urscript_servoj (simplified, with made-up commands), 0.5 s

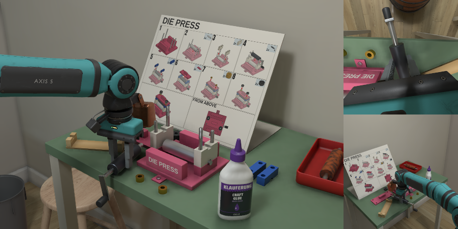R joints 27 -6 110 0 76 -27, 529 -236 20, -1 0 -100, 0 100 0, 33. Camera -274 -767 578, 82 40 -41, 43 -90 -1
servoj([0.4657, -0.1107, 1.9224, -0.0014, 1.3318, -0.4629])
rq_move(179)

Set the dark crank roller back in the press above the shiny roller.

servoj([0.5016, -0.0826, 1.7089, 0.0055, 1.5156, -0.7780])
rq_move(198)
